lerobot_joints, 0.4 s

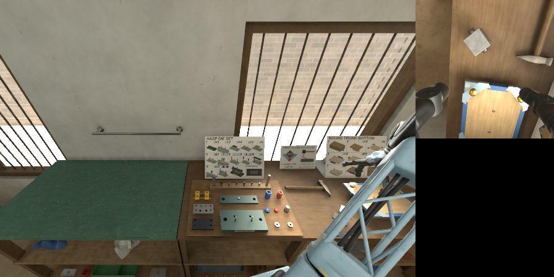R joints 70 38 7 79 -6 64 -55, 378 -701 264, -2 0 -100, 99 -11 -2, 100, tips 0 -63 176, 30 124 157, 0 60 178, -30 125 157. Torso joints 480. Base. Head -12 33. Camera 27 184 871, 82 -18 -55, -21 -98 0
{"j1.pos": 69.6, "j2.pos": 38.0, "j3.pos": 6.9, "j4.pos": 78.6, "j5.pos": -5.7, "j6.pos": 64.3, "j7.pos": -55.1, "grip.pos": 65, "thumb_x.pos": 0.0, "thumb_y.pos": -62.7, "thumb_z.pos": 175.6, "index_x.pos": 30.3, "index_y.pos": 124.4, "index_z.pos": 157.1, "middle_x.pos": 0.0, "middle_y.pos": 60.1, "middle_z.pos": 177.8, "ring_x.pos": -30.3, "ring_y.pos": 125.1, "ring_z.pos": 156.5, "t1.pos": 479.6, "forward.pos": 0.0, "left.pos": 0.0, "turn_left.pos": 0.0, "pan.pos": -12.1, "tilt.pos": 33.5}

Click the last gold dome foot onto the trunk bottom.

{"done": true}
